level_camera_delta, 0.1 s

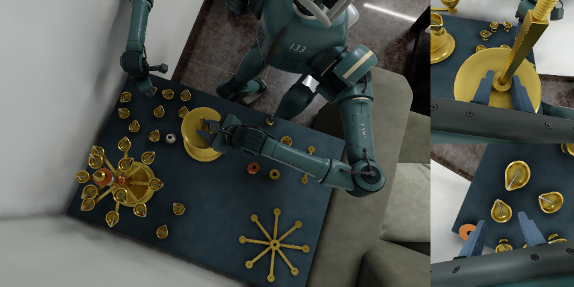R -258 1048 430, 0 100 1, 40 1 -92, 54. L -40 914 237, -68 64 36, 47 1 89, 29. Base. Camera 1120, 0 98 20, 100 0 0

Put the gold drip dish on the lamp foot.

R500500500 L501550500500500500471 B500500500
